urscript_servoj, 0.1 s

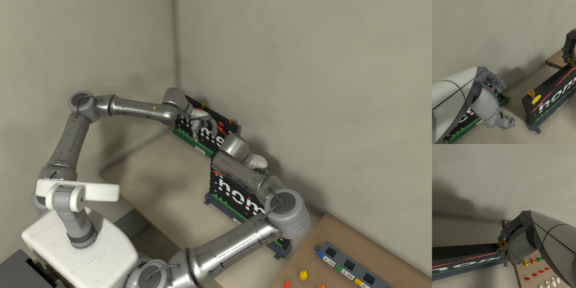R joints 109 61 -99 115 76 -87 119, 666 -212 329, 0 2 -100, 74 -67 -1, 12, tips 16 37 134, 26 65 135, 6 64 134, -11 47 60. L joints 97 56 -76 103 85 -56 59, 703 56 379, -9 -24 -97, -94 34 0, 68, tips 12 -9 134, 26 -93 136, 7 -93 136, -11 -44 71. Torso joints 702. Base. Camera -131 -519 1270, 62 39 -68, 56 -83 4
servoj([1.8972, 1.0572, -1.7259, 2.0131, 1.3268, -1.5197, 2.0721]) # right
rq_move(225) # right
set_thumb([0.016, 0.037, 0.134]) # right
set_index([0.026, 0.065, 0.135]) # right
set_middle([0.006, 0.064, 0.134]) # right
set_ring([-0.011, 0.047, 0.060]) # right
servoj([1.6888, 0.9769, -1.3308, 1.7969, 1.4791, -0.9822, 1.0260]) # left
rq_move(87) # left
set_thumb([0.012, -0.009, 0.134]) # left
set_index([0.026, -0.093, 0.136]) # left
set_middle([0.007, -0.093, 0.136]) # left
set_ring([-0.011, -0.044, 0.071]) # left
set_torso([0.702])
set_base([0.000, 0.000, 0.0000])

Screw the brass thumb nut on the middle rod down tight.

servoj([1.9398, 0.9099, -1.7522, 1.8351, 1.5710, -1.7433, 2.4585]) # right
rq_move(255) # right
set_thumb([0.015, 0.051, 0.129]) # right
set_index([0.024, 0.058, 0.132]) # right
set_middle([0.006, 0.059, 0.132]) # right
servoj([1.6887, 0.9762, -1.3310, 1.7980, 1.4777, -0.9817, 1.0277]) # left
rq_move(86) # left
set_thumb([0.011, -0.009, 0.134]) # left
set_middle([0.007, -0.094, 0.136]) # left
set_ring([-0.011, -0.044, 0.070]) # left
set_base([0.000, 0.000, 0.0005])
